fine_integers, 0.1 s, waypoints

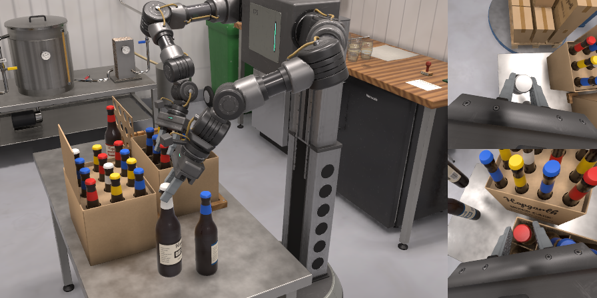R 531 61 253, 50 31 -81, 53 -85 0, 43. L 659 462 338, 55 -13 -82, -23 -97 0, 29. Base. Camera 980 1502 988, -38 -81 -44, -91 42 0
53082,6142,25292,-27230,-7795,-8831,4279,65861,46244,33757,29137,-3425,9099,2875,0,0,0

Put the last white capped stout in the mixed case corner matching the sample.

52988,6148,25892,-27229,-7793,-8794,5009,65042,41548,40367,29144,-3169,9225,0,1,-1,0
